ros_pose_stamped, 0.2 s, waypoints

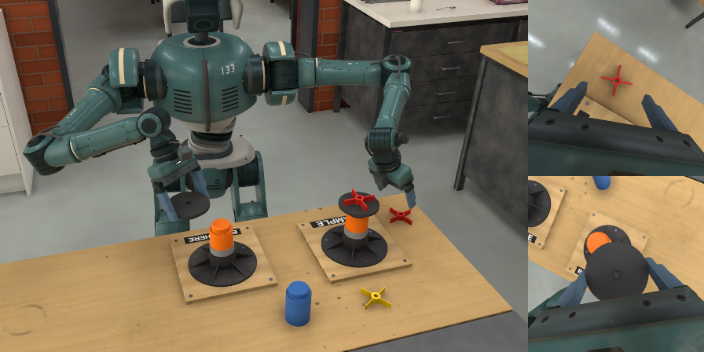R 449 -65 178, 29 30 -91, 72 -69 0, 98. L 348 486 91, -19 36 -92, 88 47 0, 98. Base. Camera 1532 -49 921, -84 12 -53, 14 99 0
right_pose: {position: {x: 0.4488, y: -0.0651, z: 0.1776}, orientation: {x: -0.899, y: -0.382, z: -0.196, w: 0.083}}
right_gripper: {position: 0.0984}
left_pose: {position: {x: 0.3480, y: 0.4856, z: 0.0905}, orientation: {x: -0.501, y: -0.841, z: -0.107, w: 0.175}}
left_gripper: {position: 0.0978}
base: {forward: 0.0000, left: 0.0000, turn_left: 0.000}

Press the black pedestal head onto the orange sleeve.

right_pose: {position: {x: 0.4427, y: -0.0507, z: 0.1756}, orientation: {x: -0.897, y: -0.389, z: -0.194, w: 0.084}}
right_gripper: {position: 0.0937}
left_pose: {position: {x: 0.3480, y: 0.4854, z: 0.0906}, orientation: {x: -0.501, y: -0.841, z: -0.107, w: 0.175}}
base: {forward: -0.0001, left: 0.0000, turn_left: 0.000}
